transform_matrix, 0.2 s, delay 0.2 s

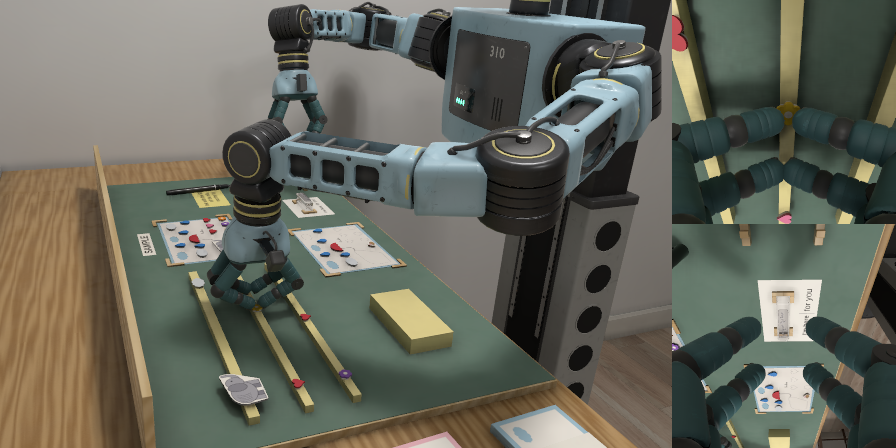R 336 -278 132, 0 26 -97, -100 0 0, 28, tips 19 -22 131, 19 22 131, -19 22 131, -19 -22 131. L 534 131 20, 0 -9 -100, 100 1 0, 4, tips 19 12 109, 19 -8 110, -19 -7 110, -19 7 110. Base. Camera 737 875 451, -36 -85 -37, -93 37 5
right matrix: 0.004 -1.000 -0.004 0.336 -0.966 -0.005 0.259 -0.278 -0.259 0.003 -0.966 0.132; gripper: 0.028; thumb: 0.019 -0.022 0.131; index: 0.019 0.022 0.131; middle: -0.019 0.022 0.131; ring: -0.019 -0.022 0.131
left matrix: -0.014 1.000 0.000 0.534 0.996 0.014 -0.087 0.131 -0.087 -0.001 -0.996 0.020; gripper: 0.004; thumb: 0.019 0.012 0.109; index: 0.019 -0.008 0.110; middle: -0.019 -0.007 0.110; ring: -0.019 0.007 0.110
base: 0.000 0.000 0.000

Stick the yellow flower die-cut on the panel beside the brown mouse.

right matrix: 0.003 -1.000 -0.005 0.337 -0.966 -0.005 0.259 -0.278 -0.259 0.004 -0.966 0.132; thumb: 0.019 -0.023 0.132
left matrix: -0.014 1.000 -0.001 0.532 0.996 0.014 -0.088 0.129 -0.088 -0.002 -0.996 0.030; gripper: 0.000; thumb: 0.019 0.008 0.107; index: 0.019 -0.005 0.107; middle: -0.019 -0.005 0.106; ring: -0.019 0.005 0.106
